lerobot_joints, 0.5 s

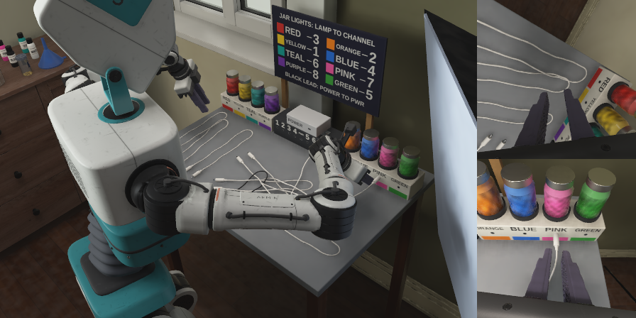R joints 82 38 -100 92 43 -54 -110, 654 -171 858, 66 6 -75, 7 -100 -2, 17. L joints 14 72 -10 115 64 -82 -15, 463 426 892, 39 4 -92, 61 74 29, 26. Torso joints 342. Base. Camera -150 -904 1801, 37 69 -62, 84 -54 -9
{"right_j1.pos": 82.0, "right_j2.pos": 37.7, "right_j3.pos": -99.6, "right_j4.pos": 92.2, "right_j5.pos": 43.2, "right_j6.pos": -53.9, "right_j7.pos": -109.6, "right_grip.pos": 13, "left_j1.pos": 13.9, "left_j2.pos": 72.4, "left_j3.pos": -10.2, "left_j4.pos": 115.1, "left_j5.pos": 63.9, "left_j6.pos": -81.7, "left_j7.pos": -14.9, "left_grip.pos": 21, "t1.pos": 342.2, "forward.pos": 0.0, "left.pos": 0.0, "turn_left.pos": 0.0}

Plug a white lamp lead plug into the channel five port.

{"right_j1.pos": 80.6, "right_j2.pos": 18.3, "right_j3.pos": -95.6, "right_j4.pos": 88.5, "right_j5.pos": 48.8, "right_j6.pos": -98.6, "right_j7.pos": -64.3, "right_grip.pos": 13, "left_j1.pos": 14.0, "left_j2.pos": 72.4, "left_j3.pos": -10.1, "left_j4.pos": 115.1, "left_j5.pos": 64.0, "left_j6.pos": -81.8, "left_j7.pos": -14.9, "left_grip.pos": 21, "t1.pos": 341.3, "forward.pos": -0.1, "left.pos": 0.0, "turn_left.pos": 0.0}
